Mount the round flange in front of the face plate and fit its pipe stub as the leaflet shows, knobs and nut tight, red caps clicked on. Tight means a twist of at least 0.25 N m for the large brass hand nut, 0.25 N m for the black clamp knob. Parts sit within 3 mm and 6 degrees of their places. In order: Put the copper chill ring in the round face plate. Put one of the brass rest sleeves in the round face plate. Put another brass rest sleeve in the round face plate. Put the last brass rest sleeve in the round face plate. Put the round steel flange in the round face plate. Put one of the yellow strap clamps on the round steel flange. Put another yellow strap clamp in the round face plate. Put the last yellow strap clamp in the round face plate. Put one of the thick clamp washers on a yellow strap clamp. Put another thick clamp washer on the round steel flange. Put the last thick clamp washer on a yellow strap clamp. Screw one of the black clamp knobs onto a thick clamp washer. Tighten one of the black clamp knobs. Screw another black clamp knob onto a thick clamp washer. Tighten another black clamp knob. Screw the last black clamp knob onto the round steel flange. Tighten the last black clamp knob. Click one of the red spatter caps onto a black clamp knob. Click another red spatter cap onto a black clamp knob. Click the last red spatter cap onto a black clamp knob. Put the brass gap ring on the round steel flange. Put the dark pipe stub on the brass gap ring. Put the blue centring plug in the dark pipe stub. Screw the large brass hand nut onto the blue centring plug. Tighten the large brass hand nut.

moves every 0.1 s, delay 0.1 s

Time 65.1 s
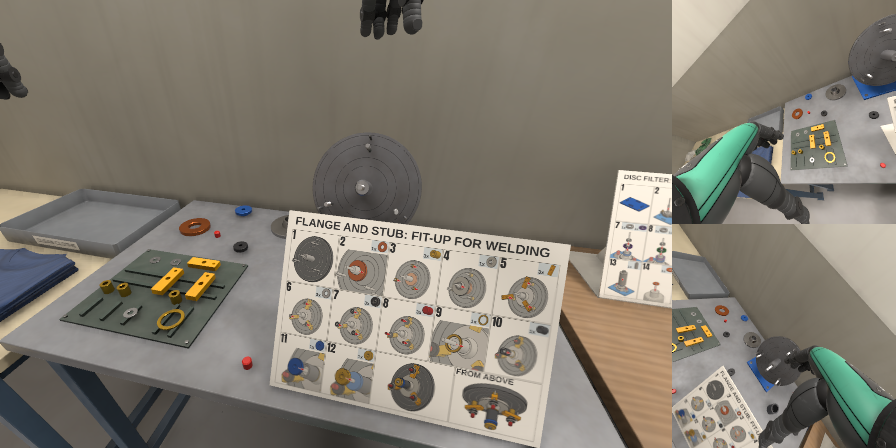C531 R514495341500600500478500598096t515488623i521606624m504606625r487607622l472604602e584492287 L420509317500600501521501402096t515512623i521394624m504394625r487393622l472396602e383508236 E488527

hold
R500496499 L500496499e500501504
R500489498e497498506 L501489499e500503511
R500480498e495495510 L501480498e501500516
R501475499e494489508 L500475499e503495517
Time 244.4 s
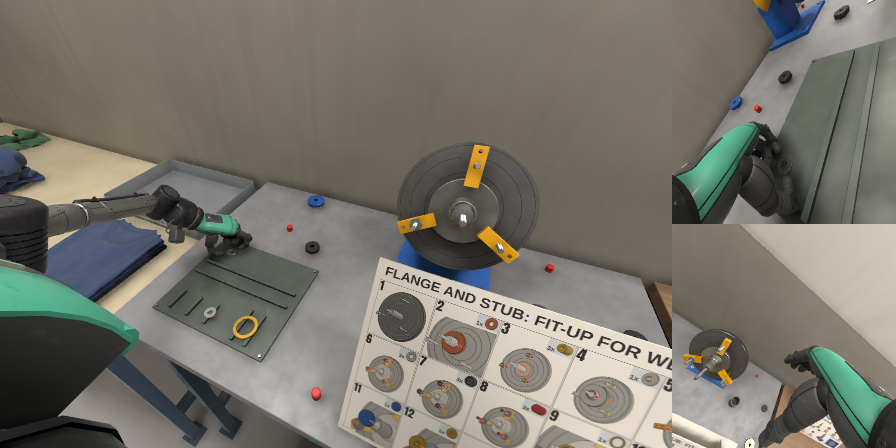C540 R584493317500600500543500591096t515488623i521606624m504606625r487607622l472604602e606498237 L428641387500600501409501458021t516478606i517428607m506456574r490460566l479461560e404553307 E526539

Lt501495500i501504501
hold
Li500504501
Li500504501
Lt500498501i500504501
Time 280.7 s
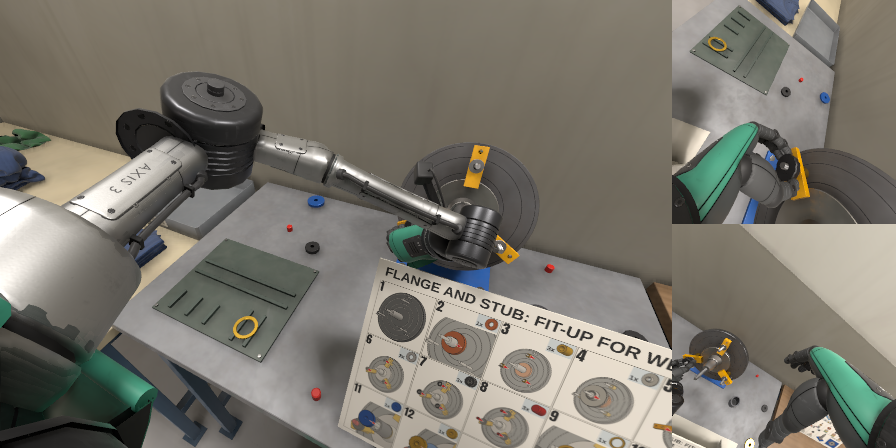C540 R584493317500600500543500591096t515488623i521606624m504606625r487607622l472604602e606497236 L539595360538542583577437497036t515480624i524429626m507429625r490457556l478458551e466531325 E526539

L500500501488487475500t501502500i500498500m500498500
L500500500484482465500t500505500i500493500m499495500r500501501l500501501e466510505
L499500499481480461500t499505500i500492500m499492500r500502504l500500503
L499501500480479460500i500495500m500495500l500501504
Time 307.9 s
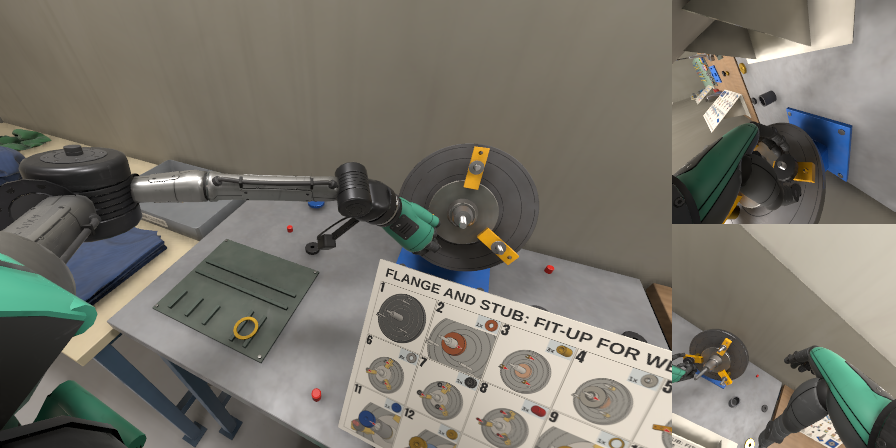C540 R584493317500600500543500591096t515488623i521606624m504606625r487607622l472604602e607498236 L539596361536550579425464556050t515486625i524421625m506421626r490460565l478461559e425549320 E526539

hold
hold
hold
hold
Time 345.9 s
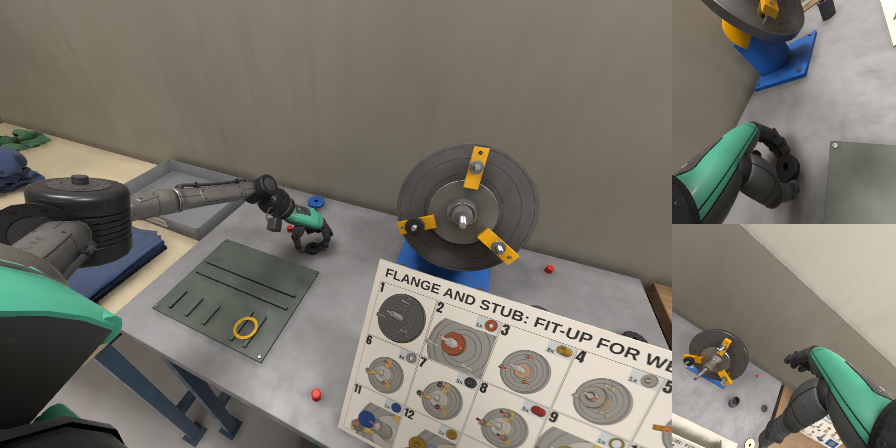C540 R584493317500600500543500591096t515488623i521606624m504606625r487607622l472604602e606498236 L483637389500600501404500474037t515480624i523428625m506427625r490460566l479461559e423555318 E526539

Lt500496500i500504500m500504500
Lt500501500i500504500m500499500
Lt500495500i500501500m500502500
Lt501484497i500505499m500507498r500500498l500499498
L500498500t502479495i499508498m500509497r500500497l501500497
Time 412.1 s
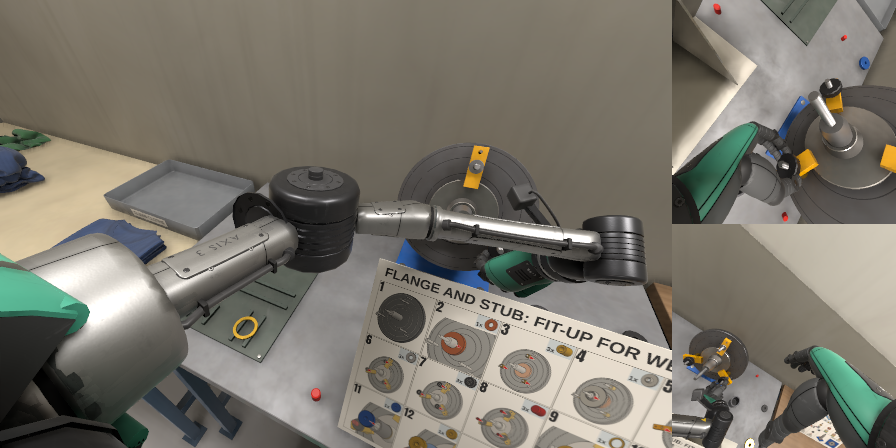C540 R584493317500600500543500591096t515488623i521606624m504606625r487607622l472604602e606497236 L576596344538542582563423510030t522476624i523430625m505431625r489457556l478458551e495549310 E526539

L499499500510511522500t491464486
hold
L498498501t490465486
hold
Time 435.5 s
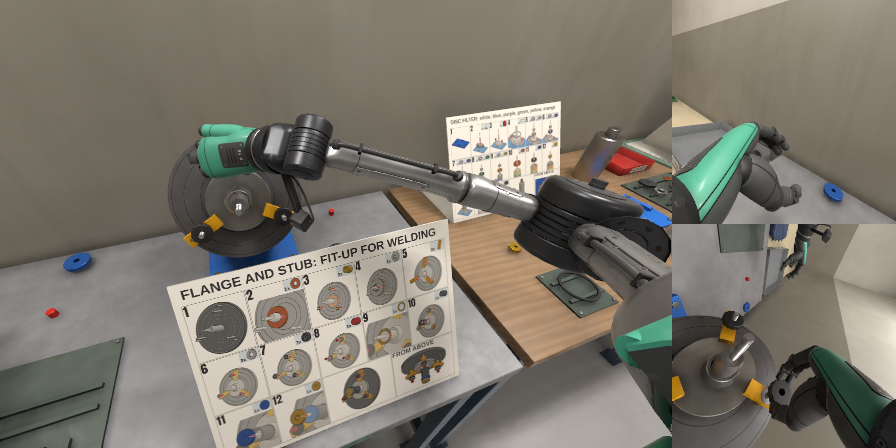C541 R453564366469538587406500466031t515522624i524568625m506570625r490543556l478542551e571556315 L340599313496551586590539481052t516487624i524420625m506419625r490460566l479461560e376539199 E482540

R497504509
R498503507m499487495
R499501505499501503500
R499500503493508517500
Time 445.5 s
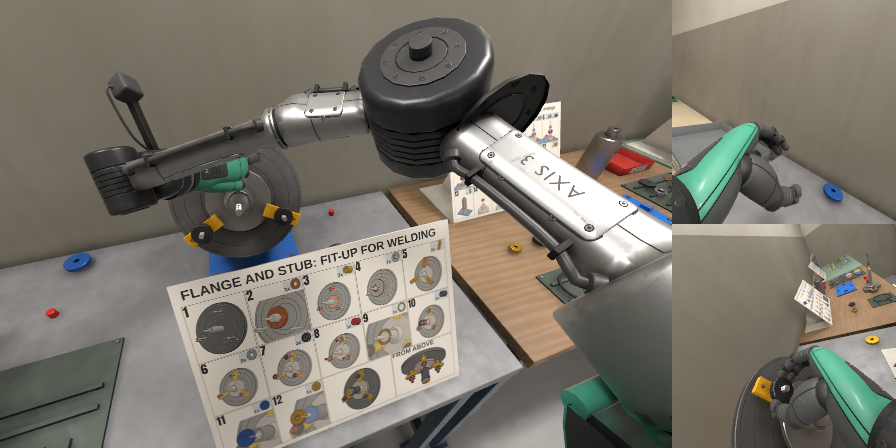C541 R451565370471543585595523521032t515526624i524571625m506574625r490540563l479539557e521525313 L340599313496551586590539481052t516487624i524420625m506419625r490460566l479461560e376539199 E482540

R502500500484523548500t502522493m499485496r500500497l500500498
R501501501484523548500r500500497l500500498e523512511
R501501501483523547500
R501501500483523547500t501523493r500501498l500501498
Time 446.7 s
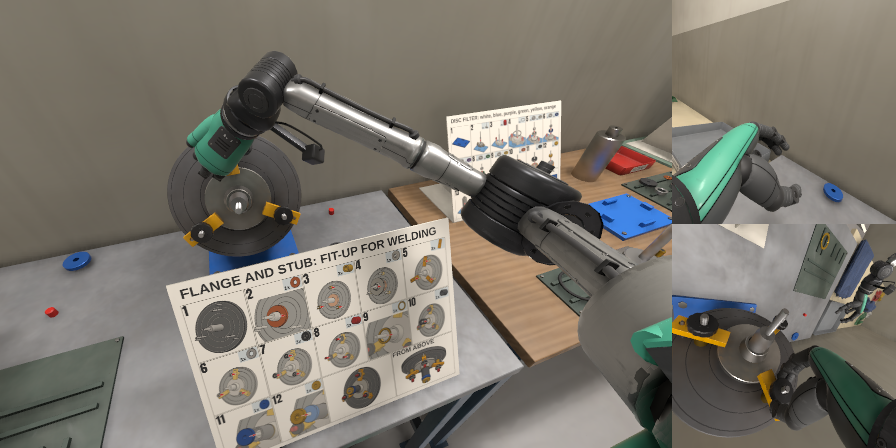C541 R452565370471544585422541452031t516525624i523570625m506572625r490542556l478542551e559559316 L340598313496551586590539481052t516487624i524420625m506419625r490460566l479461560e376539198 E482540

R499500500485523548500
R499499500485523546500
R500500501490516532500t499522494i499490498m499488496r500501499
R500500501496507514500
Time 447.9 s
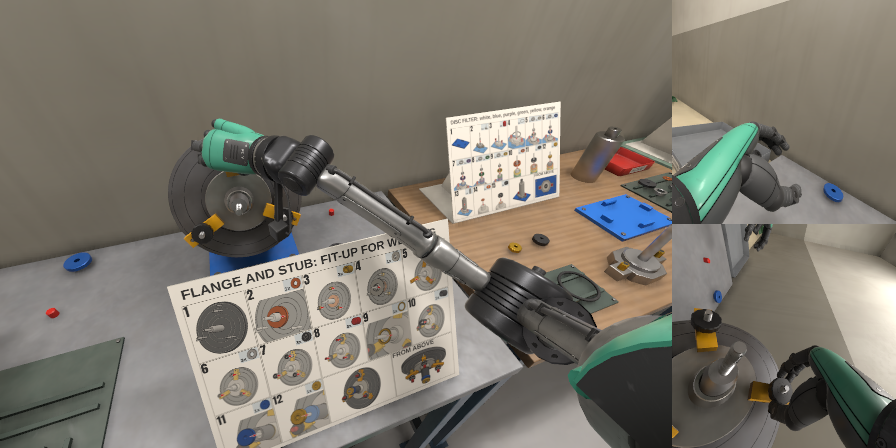C541 R452566370470543585405477479036t517522624i524572625m506574625r490543555l478542551e561579306 L340599314496551586590539481052t516487624i524420625m506419625r490460566l479461560e376539199 E482540

R500501500513481461500t499495500i500504500m500504500r500500501
R500500500515477453500t499493500i500506500m500505500r500499502l500499501
R501500500516476451500m500503500r500498506l501498505
R501499499516476451500i500502500r500497505l501499504
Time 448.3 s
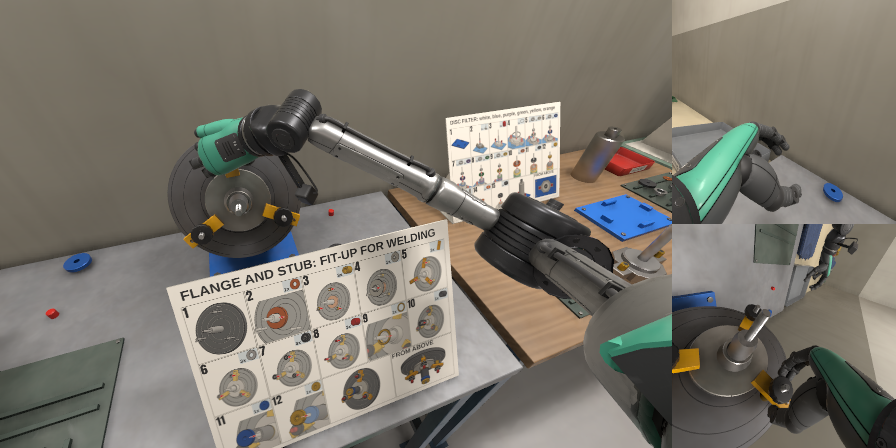C541 R452566370470542586421539453048t516516624i524579625m506579625r490542558l478540552e559557317 L340599313496551586590539481052t516487624i524420625m506419625r490460566l479461560e375539199 E482540

R501499499516476451500r500499506l501499506
R500498500515476451500r500500505
R500499500515477452500l500499504
R499499500516477452500r500500502l500500502
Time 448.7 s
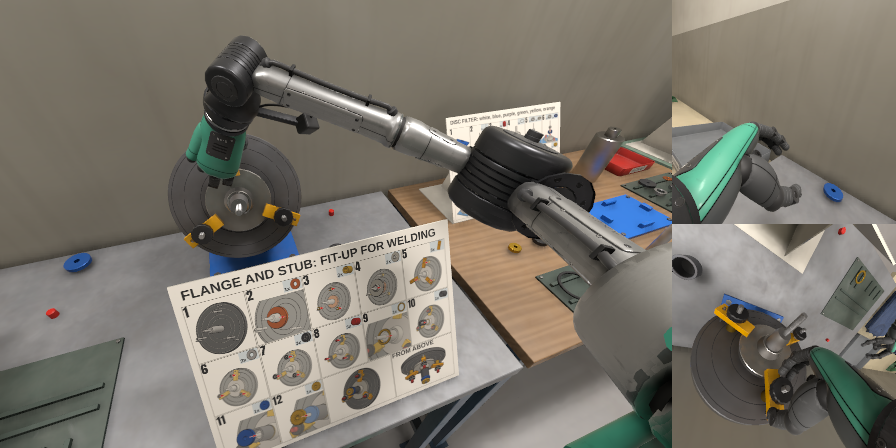C541 R452566370470543585485586451049t515515624i524579625m506579625r490541565l479539559e545540320 L340599314496551586590539481052t516487624i524420625m506419625r490460566l479461560e375539199 E482540

R499499500517477452500
R499498499517477452500
R500498499517478452500
R500499499517478453500
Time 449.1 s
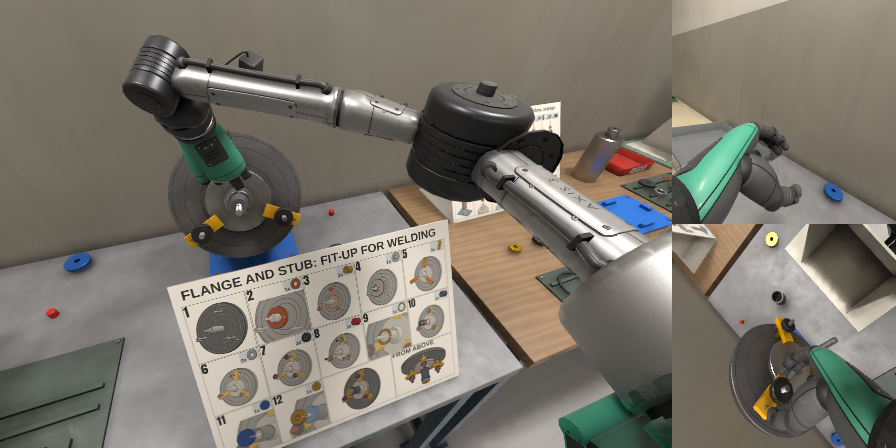C541 R452565370470543585557579480049t515515624i524579625m506579625r490541566l479539560e529530317 L340599314496551586590539481052t516487624i524420625m506419625r490460566l479461560e376539199 E482540

R499500500517477453500
R499500500517477452500
R499500500517477452500e486500494
R498500498516479457500
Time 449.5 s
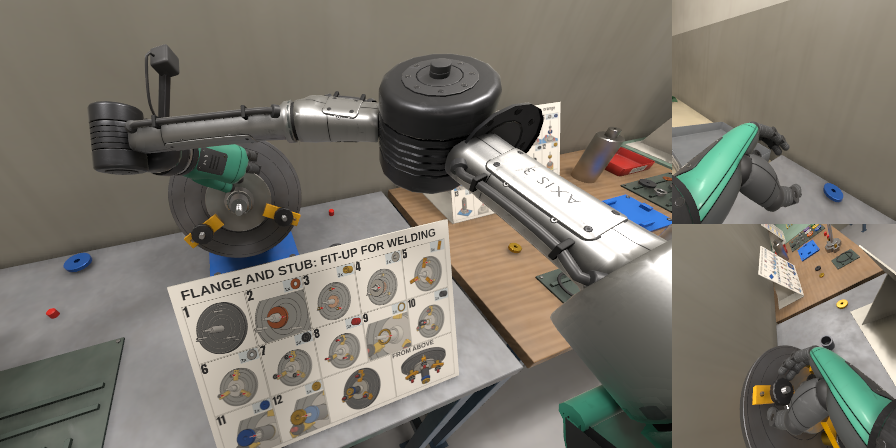C541 R452564371471543585595524521049t515515624i524579625m506579625r490541566l479539560e522526313 L340599314496551586590539481052t516487624i524420625m506419625r490460566l479461560e376539199 E482540

R497502497514481462500e488472488
R498501498512484468500e478452477
R502499501507492481500e483464480
R502499500502498493500
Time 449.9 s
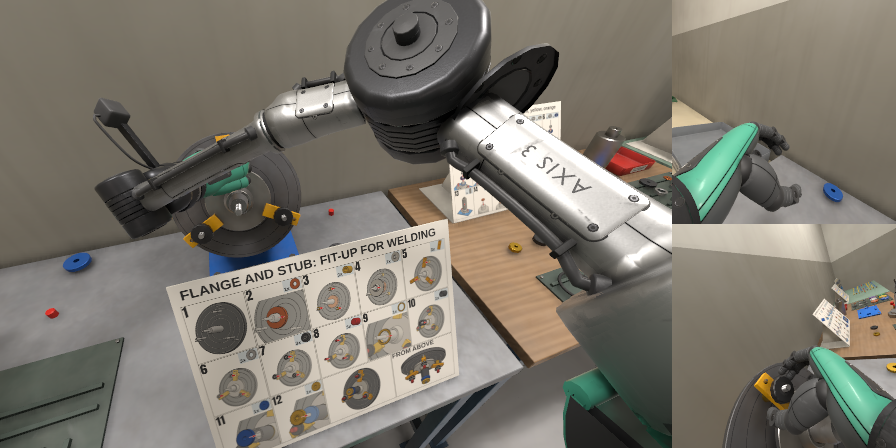C541 R451565370470542586589479541049t515515624i524579625m506579625r490541566l479539560e517516308 L340599313496551586590539481052t516487624i524420625m506419625r490460566l479461560e375539199 E482540

hold
R501501501499500500500
hold
Rt500503500i500496500m500496500
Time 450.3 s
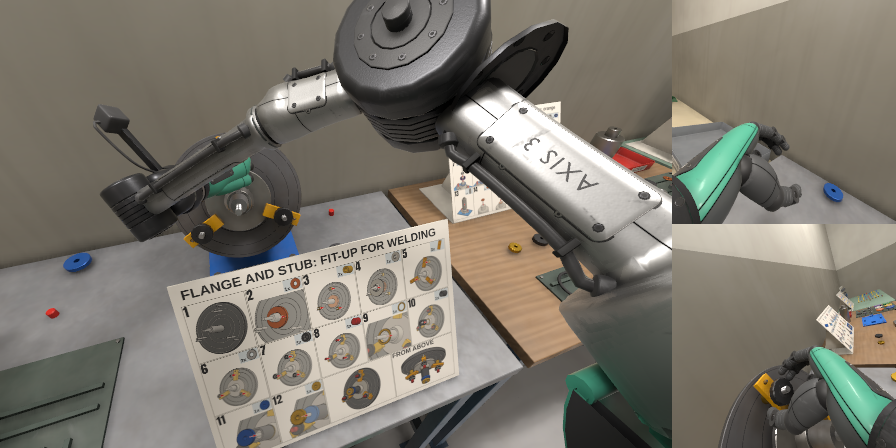C541 R451565370471543586588476542049t515515624i524579625m506579625r490541566l479539560e515513306 L340599313496551586590539481052t516487624i524420625m506419625r490460566l479461560e375539199 E482540

Rt500509500i500491500m500491500
R500499499499501503500t500512500i500489500m500489500
R500499500497504508500t500504500i499498500m500498500e506508506
R500500500494508516500t500509498i499497499m500496498r500500498l500500498e508518511
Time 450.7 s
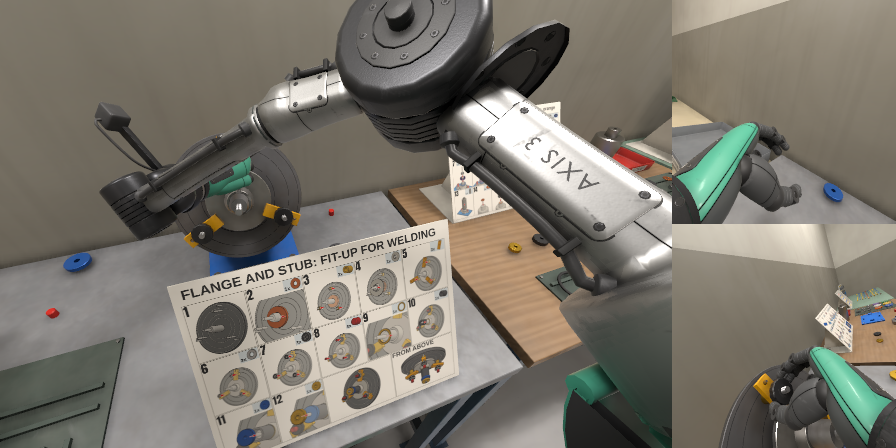C541 R451564370471543585590482540034t515523624i524571626m506573626r490541566l479539560e516514308 L340599314496551586590539481052t516487624i524420625m506419625r490460566l479461560e376539199 E482540

R500500500489515530500t502518495i499493498m500490496r500500497l501500497e512531516
R501500501486520541500t502521494i499490497m500488495r500500497e515532516
R502500501484523546500t502522494i499486497m500484495r500500497l501501497
R502500500484524547500r500500497
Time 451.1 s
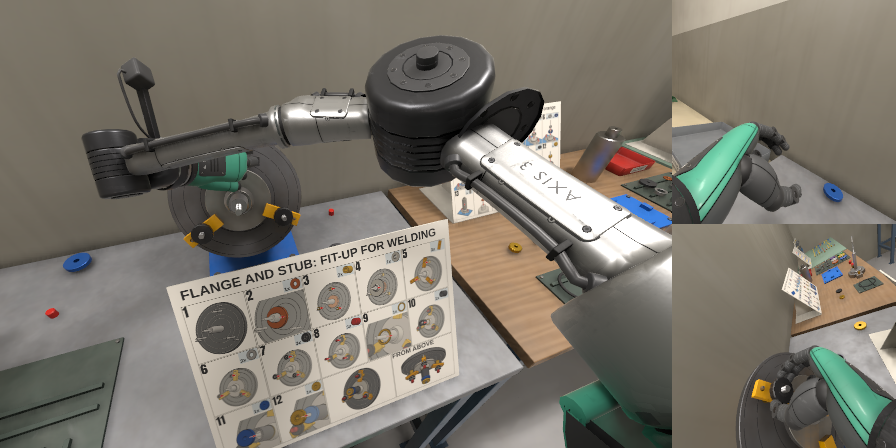C541 R451565370471544585592536513031t515525624i524570625m507572625r490540562l479539556e521525313 L340599313496551586590539481052t516487624i524420625m506419625r490460566l479461560e376539199 E482540

R501500500483523548500i498488497r500500497l500500498
R501500500483523548500t502523493r500500497l500500498
R501500500484523547500
R501501500484523547500r500501497l500501498
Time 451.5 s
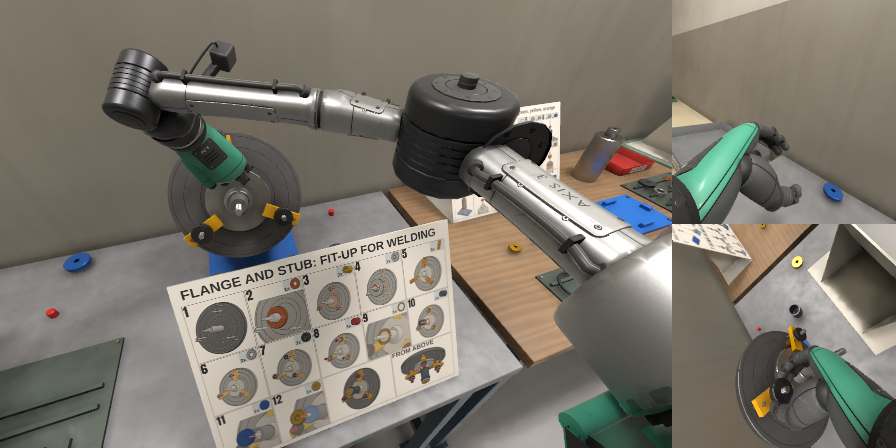C541 R452565370471544585546585472031t515524624i524569625m507572625r490540559l479540553e531531317 L340599313496551586590539481052t516487624i524420625m506419625r490460566l479461560e375539199 E482540

R500501500484523547500
R500500500483523547500
R500500500483523547500m499486495r499501499l500501499
R500500500484523548500
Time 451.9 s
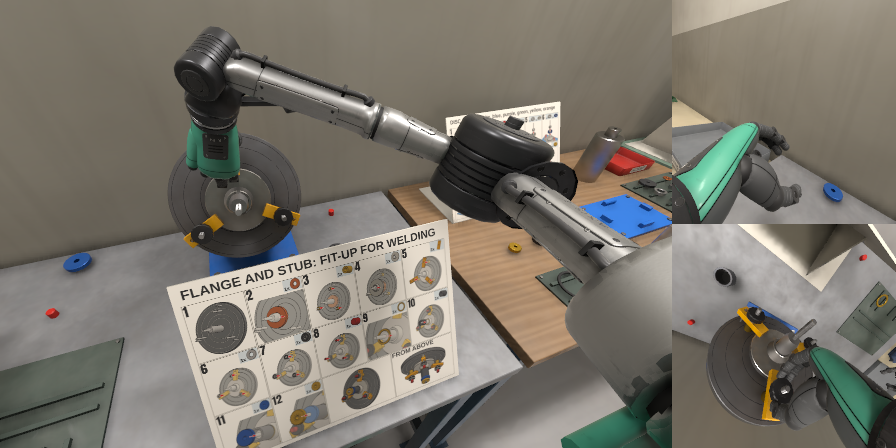C541 R452566370471544585471581448031t516525624i524569625m507572625r490541557l478541552e546544320 L340599313496551586590539481052t516487624i524420625m506419625r490460566l479461560e375539199 E482540

R500500500485523548500
R500500500484523547500t502523493r500501499
R499500500484523547500
R499500500484523548500
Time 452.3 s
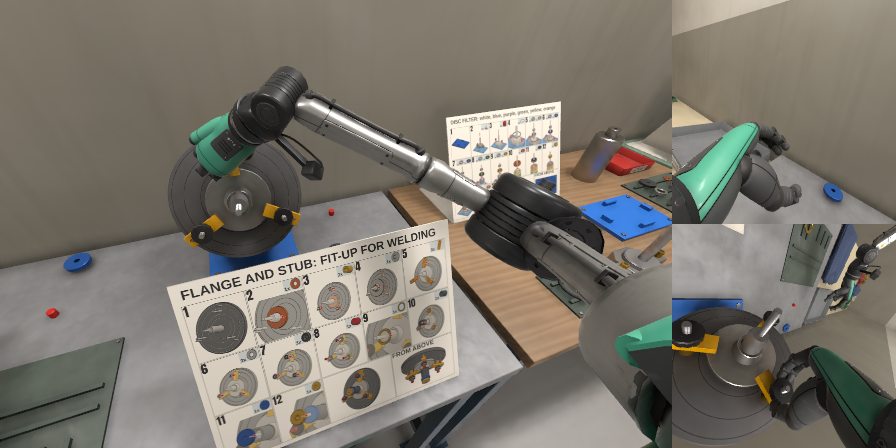C541 R452566370471544585414528456031t517525624i524570625m507572625r490543556l478542551e559562315 L340599313496551586590539481052t516487624i524420625m506419625r490460566l479461560e375539199 E482540

R499500500485523548500t500520494i499489497m499487496
R499500500486521543500t500523493i499488497m499486495
R500500500492513526500t500521494i499490497m499487496
R500500500497505510500t500523493i498489497m499486495
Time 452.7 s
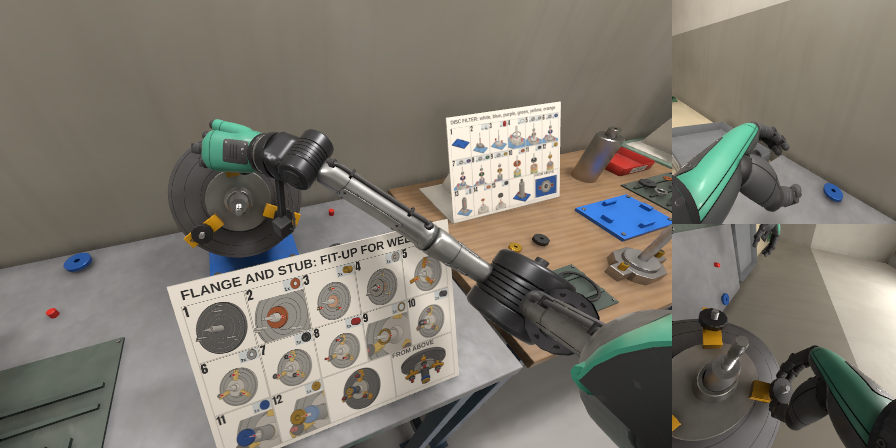C541 R451566370470544585406469483031t516525624i524570625m506572625r490543556l478542551e560582303 L340599314496551586590539481052t516487624i524420625m506419625r490460566l479461560e376539199 E482540

Rt500515496i498492498m500490497l500500499
R501499501t500518495i498491498m500489496
R501499501501500499500t500514497i499493499m500492498
Rt500504499i500498499m500497499l500500501
R501500500501499497500t500499500i500500499m499500500
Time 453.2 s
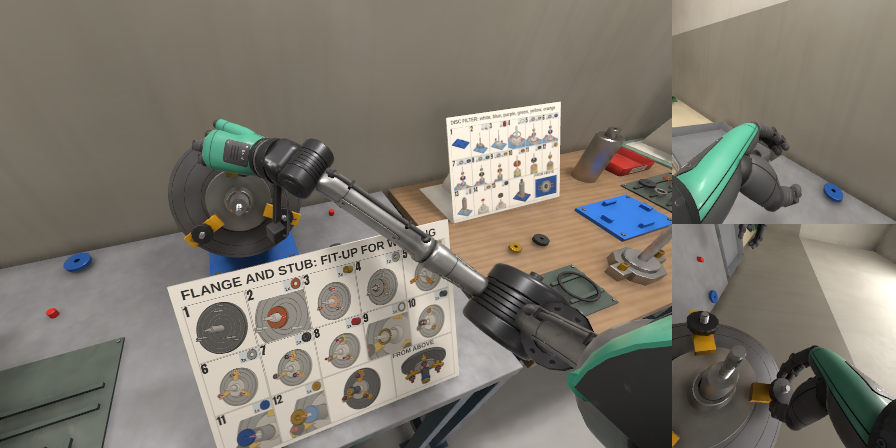C541 R451566370470543585407468484032t517524624i524570625m506572626r490543556l478542550e559583302 L340599314496551586590539481052t516487624i524420625m506419625r490460566l479461560e376539199 E482540

R501500501503496492500t499499500i500501500m499501500
R501500500506492484500t499498500i500501500m500502500
R501500500510485470500t499498500i500502500m500502500e508456528
R501500501514479458500t499493500i500506500m500506500r500499502l501500501
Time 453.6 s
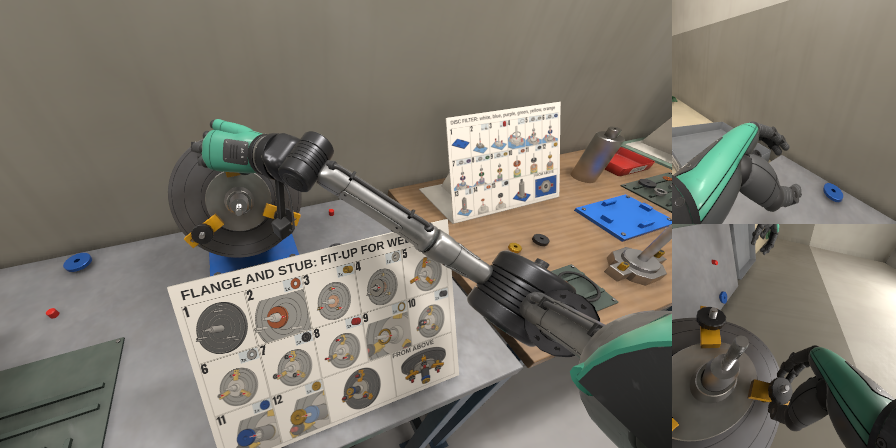C541 R451566370470543586404485475037t517522624i524573625m506574626r490543556l478542551e562573309 L340599313496551586590539481052t516487624i524420625m506419625r490460566l479461560e375539199 E482540

R501499501516477453500i499507500r500499504l501499503
R501500500516476451500t499495500i499505500m500503499r500499503l501498505
R500499499515476451500i500501500r500499506l500499504
R500498500515477452500m501500500l500500503
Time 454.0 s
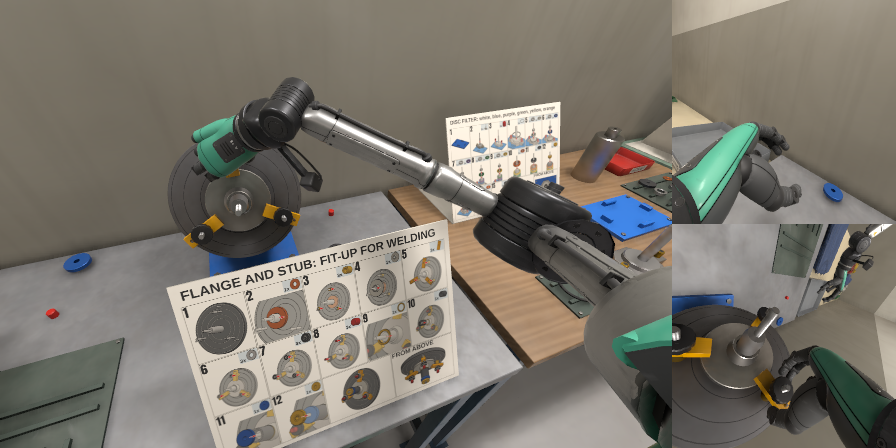C541 R452566370470542586431553450049t516515624i523579625m506579625r490541560l478540555e555550319 L340599313496551586590539481052t516487624i524420625m506419625r490460566l479461560e375539199 E482540

R500498500515477452500t499500500r500499505l500500502
R500498500516477452500r500500502
R499498500516477452500r500500502l500500501
R499499500516477452500r500500501
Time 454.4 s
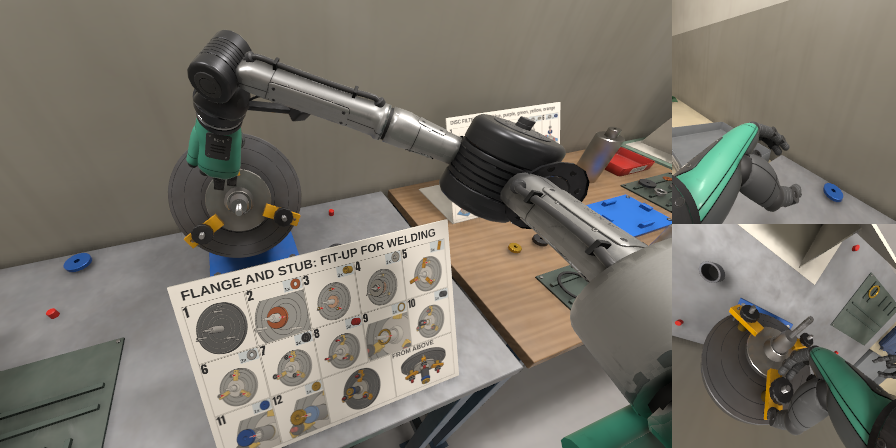C541 R452566370470543585500589455049t515515624i524579625m507579625r490540565l478540558e539536319 L340599314496551586590539481052t516487624i524420625m506419625r490460566l479461560e375539199 E482540

R499499499517477453500l501500501
R499499499517477453500
R499499500517477453500
R499499500517477452500l500499501
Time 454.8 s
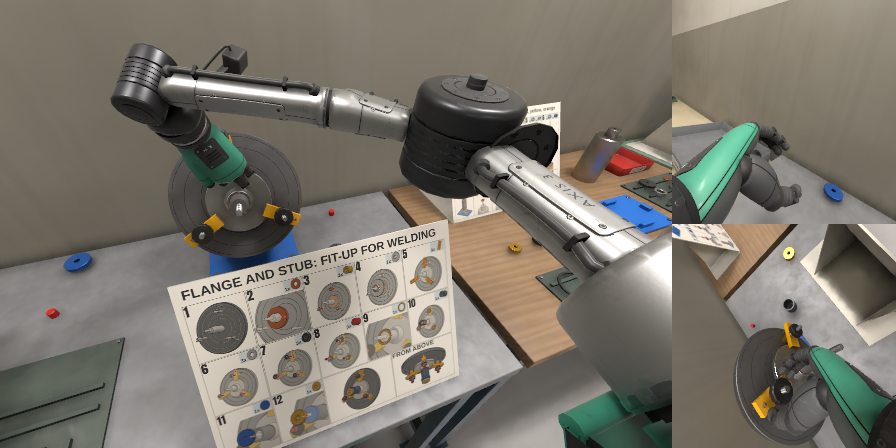C541 R452565370470544585569572487049t515515624i524579625m507579625r490540566l479540559e526528315 L340599314496551586590539481052t516487624i524420625m506419625r490460566l479461560e376539199 E482540

R498500499517477452500
R498500499517477454500e489500495
R498501498515479459500e492493495 Le500500499
R497502497513481463500e485466485
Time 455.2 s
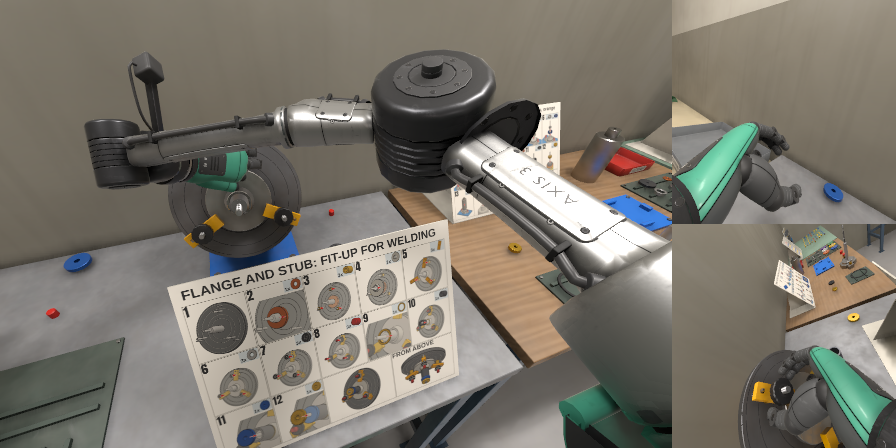C541 R451565371471544585596511527049t515515624i524579625m507579625r490540566l478539560e521525313 L340599314496551586590539481052t516487624i524420625m506419625r490460566l479461560e376539199 E482540

R499501499511486471500e477455476
R502499501506494485500
hold
hold
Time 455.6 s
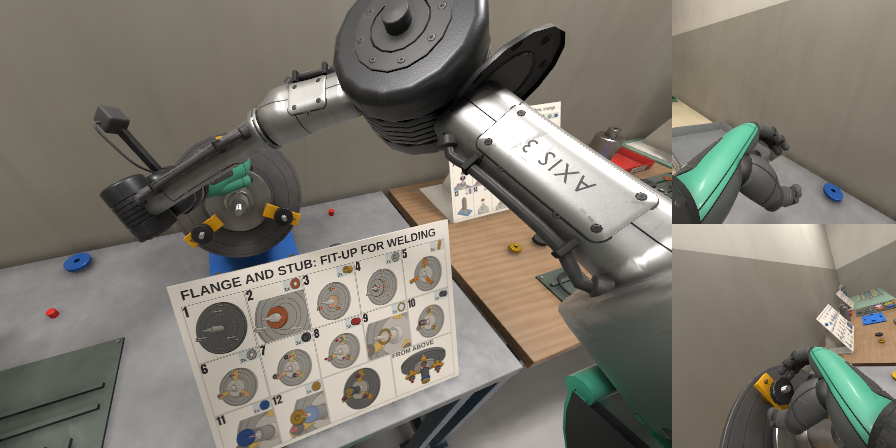C541 R451565371471542586588476542049t515515624i524579625m507579625r490540566l478539560e515513307 L340599314496551586590539481052t516487624i524420625m506419625r490460566l479461560e376539199 E482540

R501500501499500500500
hold
hold
hold
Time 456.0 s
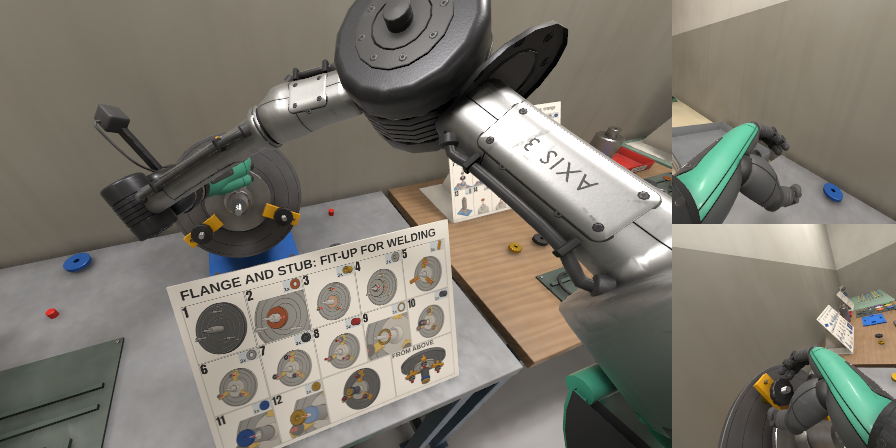C541 R451565370471543585588477542049t515515624i524579625m507579625r490540566l478539560e515513306 L340599313496551586590539481052t516487624i524420625m506419625r490460566l479461560e375539199 E482540

R500500499
R500500499
hold
hold
R500499500500500501500t500505500i500495500m500495500
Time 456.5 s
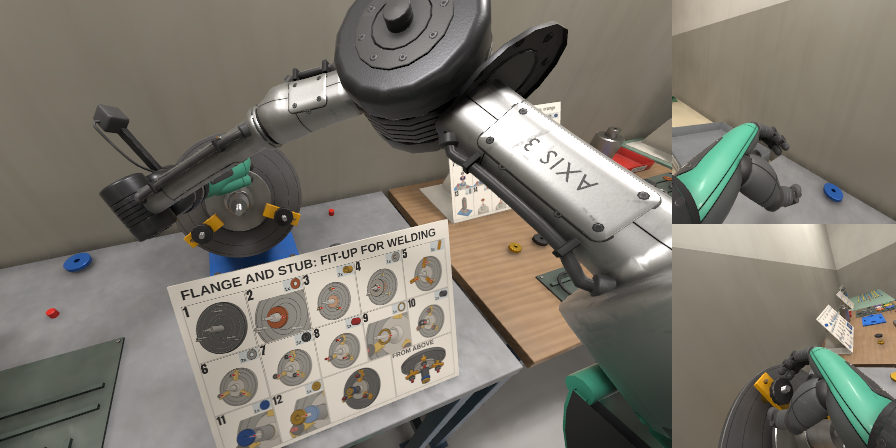C541 R451565370471543585588477542049t515515624i524579625m507579625r490540566l478539560e515513306 L340599313496551586590539481052t516487624i524420625m506419625r490460566l479461560e375539199 E482540

R500499500499501502500t500511500i500490500m500489500
R500500500497504507500t500505500i500495500m500494500e504506504
R500500500495508515500t501505499i499499500m500498499r500500499l500500499e508517510
R500500500490514529500t501512497i499496499m499494497r500500497l501500497e512530516
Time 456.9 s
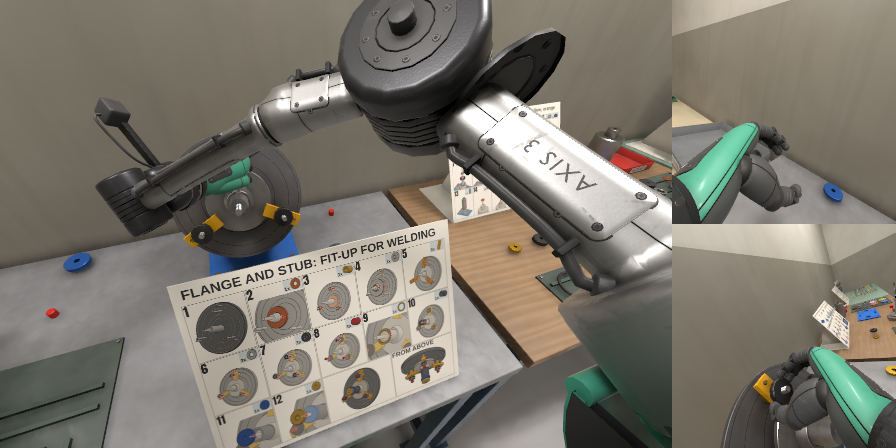C541 R451565370471543585592488537036t515523624i524572625m507574626r490540566l478539559e517516309 L340599314496551586590539481052t516487624i524420625m506419625r490460566l479461560e375539199 E482540

R501500501486520541500t502521494i499491498m499489496e516533517
R502500501484523547500i499490498m499488496r500500497l501501497
R502500501483524548500t501521494i499488497m499486496r500500497
R502501500483524548500r500500497l500500498
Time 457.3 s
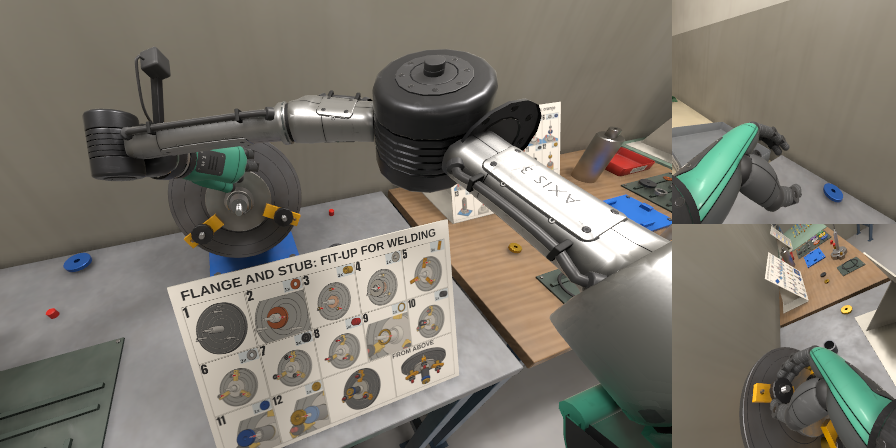C541 R451565370471543585590544508031t516526623i524571625m506574625r490540562l479540556e521525313 L340599314496551586590539481052t516487624i524420625m506419625r490460566l479461560e376539199 E482540

R501501500483523548500m500486496r500500497l500500498
R501501500483523548500t501522494l500500498e529514512
R500501500483523548500i498490498r500501497l500501498
R500501500483523548500
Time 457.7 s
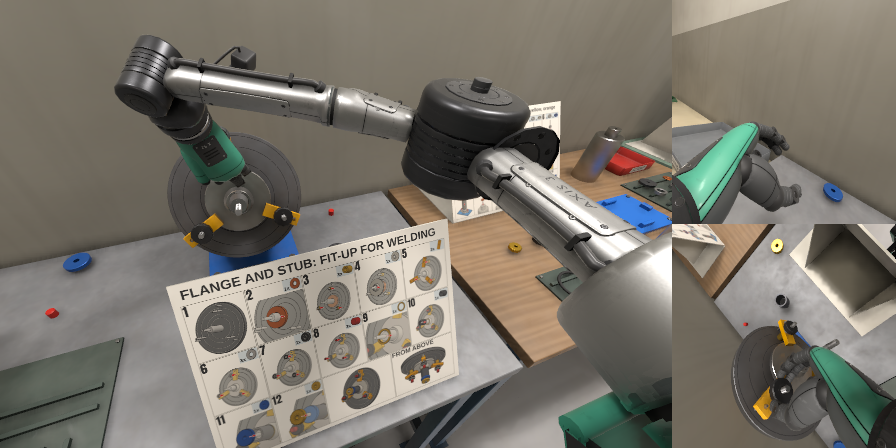C541 R452564370471544585528589464031t516525624i524570625m507572625r490540559l479540553e535532318 L340598313496551586590539481052t516487624i524420625m506419625r490460566l479461560e375539199 E482540

R500501500483523548500e538536505
R499501500484523548500t501523493r500501499l500501498
R499501500484524548500
R499501500484523548500
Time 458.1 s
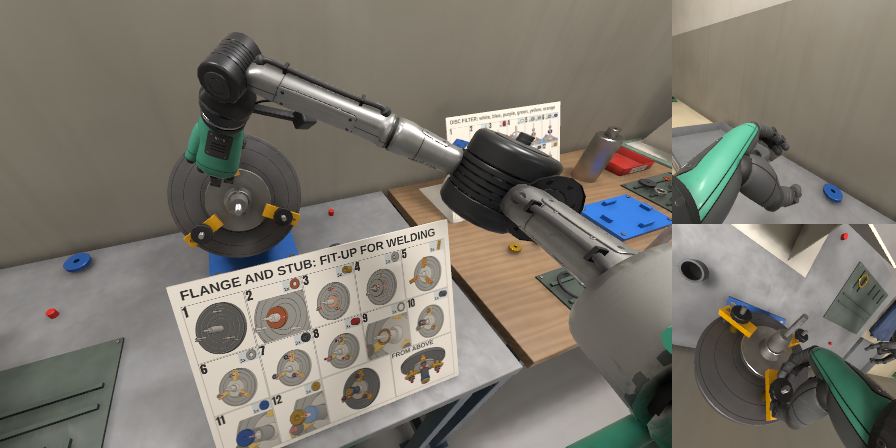C541 R452566370471544585452571448031t516525624i523570625m507573625r490542557l478541551e550549319 L340599313496551586590539481052t516487624i524420625m506419625r490460566l479461560e375539199 E482540

R499500500484523548500t500522493r499501499
R498500500484523548500
R498500500484523548500
R498499500484523549500t500520495i499491498m499488497r500501499
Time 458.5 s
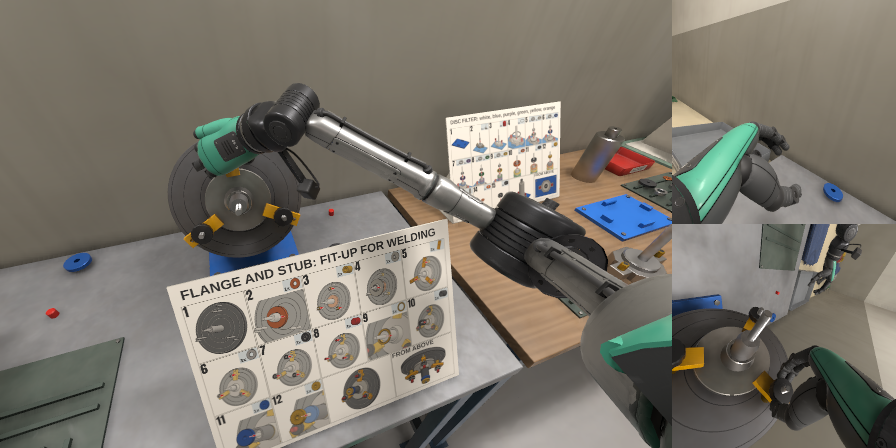C541 R452566370471544585407508464031t516525624i524570625m507573625r490542556l478542551e561568312 L340599313496551586590539481052t516487624i524420625m506419625r490460566l479461560e375539199 E482540

R498499500485522545500t500522493i499489497m499487496
R499499501491515529500
hold
hold
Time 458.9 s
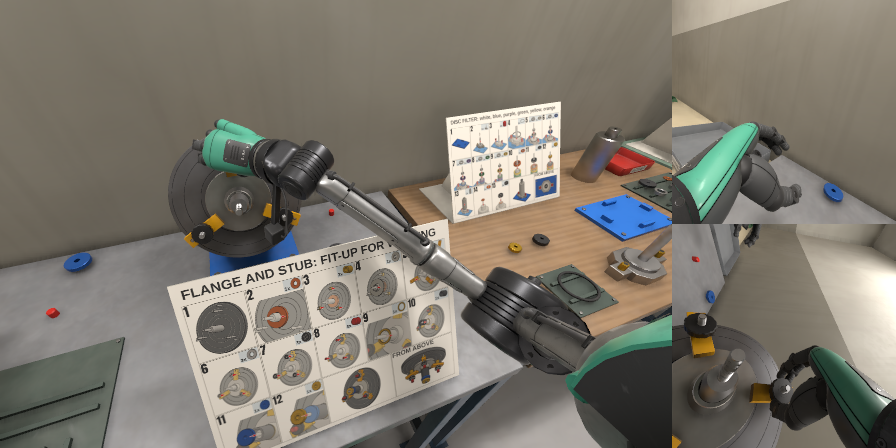C541 R451566370470544585408464487031t516525624i524570625m506572625r490543556l478542550e559584302 L340599314496551586590539481052t516487624i524420625m506419625r490460566l479461560e376539199 E482540

R500499501501500500500
Rt499517495i499492498m500490497
R500499501501500499500t500506499i500497500m500497499
R500499501501499497500t500499500i500501500m500501500
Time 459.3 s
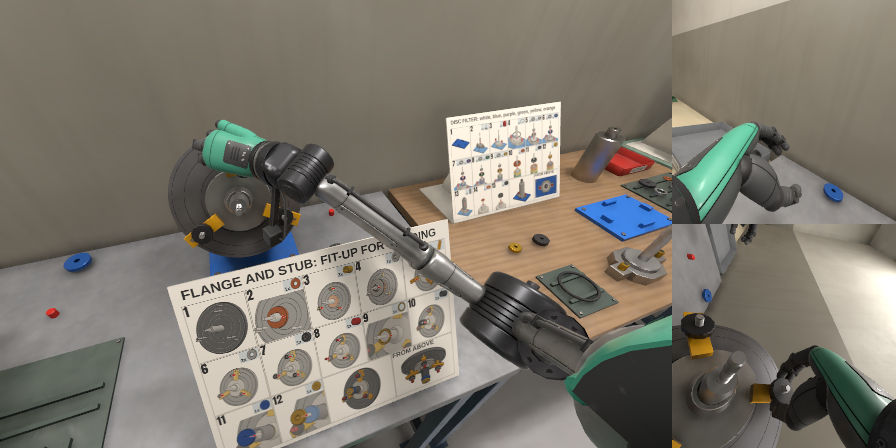C541 R451566370470544585408463487032t516525624i524570625m507573625r490543556l478542550e558585300 L340599314496551586590539481052t516487624i524420625m506419625r490460566l479461560e376539199 E482540

R500499501503496492500t500499500
R499500501506492485500t499498500i500502500m500502500
R500500501510486471500t499498500i500502500m500502500e511457530
R501500501514480459500t499494500i500505500m500505500r500499501l500499501
